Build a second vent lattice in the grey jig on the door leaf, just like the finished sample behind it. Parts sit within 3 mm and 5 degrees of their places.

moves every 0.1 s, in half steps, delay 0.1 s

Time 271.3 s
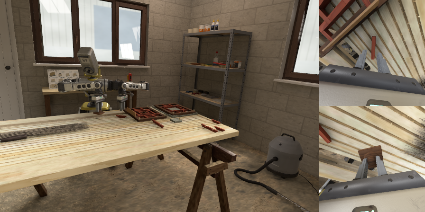C515 R382619641501600500464500407024e311575645 L426624663500600500474500403030e470577720

R445478569502450500500 L504516493500478500500
R442492572502452500500 L501508498500490500500
R443500570500454502500e453492493
R455502559500460502500e467480498
R468502539502472501500e477486499
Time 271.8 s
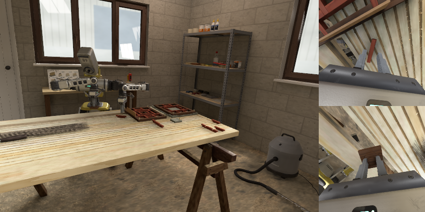C515 R367615658501600499508499400024e298572642 L427627662500600500489500401030e470579720

R482502521502486501500
R494500508
hold
R500500500
hold
L494510499
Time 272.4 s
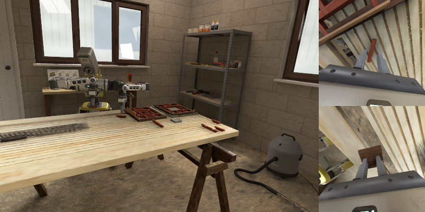C515 R364615662500600500518500402024e295570642 L427627662500600500489500401030e470579720

L484530502
L482544502
L490546500
L498540499
L500530500
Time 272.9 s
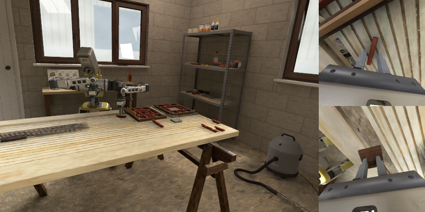C515 R364615662500600500517500402024e295570642 L424636662500600501489501401030e470581718

L500516500
L500506500
hold
hold
L500500500500502500470
hold
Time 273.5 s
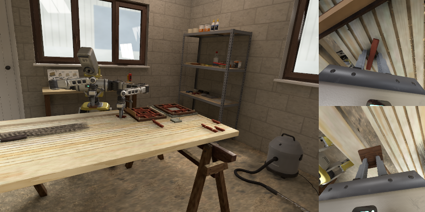C515 R364615662500600500517500402024e295570642 L424639662500600500488500401030e470582718

hold
hold
R500492502 L500490500
R500478502 L500472500
R500476500 L501448504
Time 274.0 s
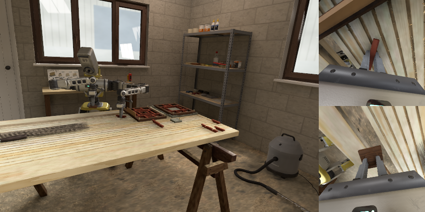C515 R364615662500600500517500402024e295570642 L424639662500600501488500401013e470582718

R500488500 L504426507500498500500e499474506
R500498500 L513418517500496500500
L525424533500496500500
L535442549
L542464562500498500500
